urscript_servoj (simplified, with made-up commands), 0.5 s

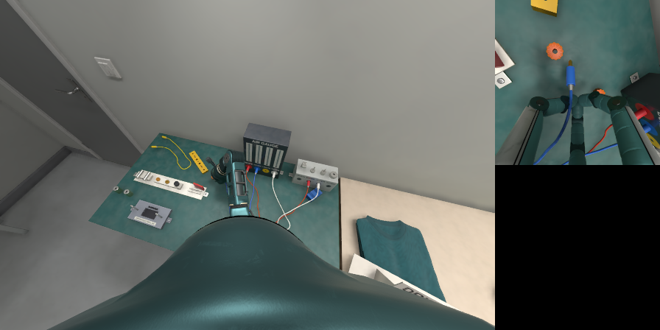R joints -3 17 92 35 -100 84, 516 71 851, 25 -7 -97, 20 -97 12, 0, tips 0 -8 149, 8 5 146, -2 1 146. Torso joints 716. Base. Camera 102 -5 1598, 55 -4 -83, -7 -100 0
servoj([-0.0482, 0.2944, 1.5975, 0.6119, -1.7436, 1.4741])
rq_move(255)
set_thumb([0.000, -0.008, 0.149])
set_index([0.008, 0.005, 0.146])
set_middle([-0.002, 0.001, 0.146])
set_torso([0.716])
set_base([0.000, 0.000, 0.0000])

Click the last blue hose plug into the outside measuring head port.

servoj([0.0818, 0.1733, 1.9350, 0.5976, -1.8544, 1.3980])
rq_move(246)
set_thumb([0.000, -0.009, 0.153])
set_index([0.013, 0.008, 0.153])
set_middle([-0.008, 0.005, 0.152])
set_base([0.000, 0.000, 0.0001])
